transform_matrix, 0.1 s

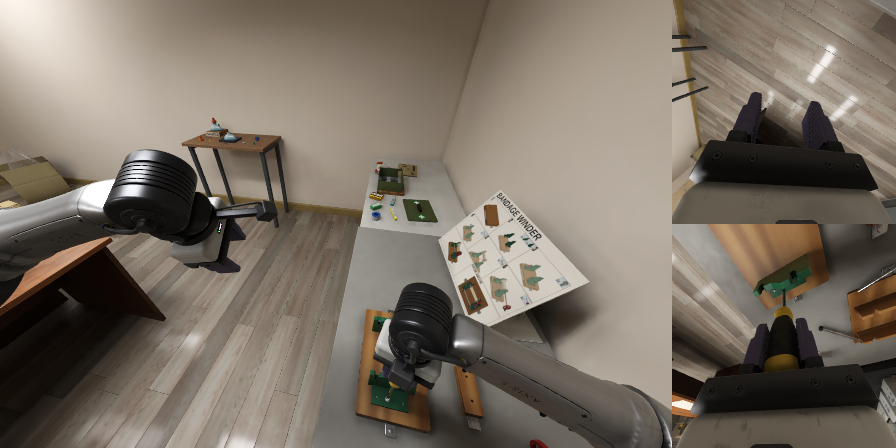R 438 20 193, 0 0 -100, 1 -100 0, 30. L 404 352 369, 39 13 -91, -78 -47 -40, 52. Base. Head 29 37. Camera 236 42 653, 70 38 -60, 48 -88 0
right matrix: 1.000 0.006 0.000 0.438 0.006 -1.000 0.003 0.020 0.000 -0.003 -1.000 0.193; gripper: 0.030
left matrix: 0.483 -0.784 0.390 0.404 -0.871 -0.475 0.125 0.352 0.087 -0.400 -0.912 0.369; gripper: 0.052
base: 0.000 0.000 0.000
head: 0.500 0.645

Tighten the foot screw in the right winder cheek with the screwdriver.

right matrix: 0.867 0.498 -0.001 0.438 0.498 -0.867 0.002 0.018 0.000 -0.003 -1.000 0.193; gripper: 0.000
left matrix: 0.484 -0.784 0.390 0.404 -0.871 -0.475 0.125 0.352 0.087 -0.400 -0.912 0.369
